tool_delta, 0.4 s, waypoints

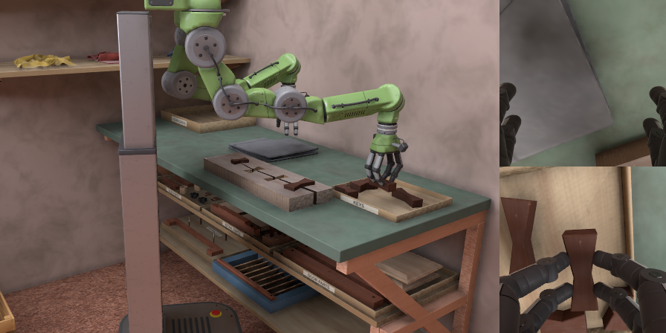R 423 517 1570, 1 100 1, -89 1 -45, 19, tips 18 -19 146, 18 17 146, -18 18 147, -18 -17 147. L 156 477 2092, 0 100 0, 17 0 -99, 126, tips 18 74 147, 18 -74 147, -18 -74 147, -18 74 147. Base. Camera 1425, 0 29 96, 100 -1 0

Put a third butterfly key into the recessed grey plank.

R426562486499500549486t500508497i500487495m500485495r500515495 L500500500500500500500 B500500500
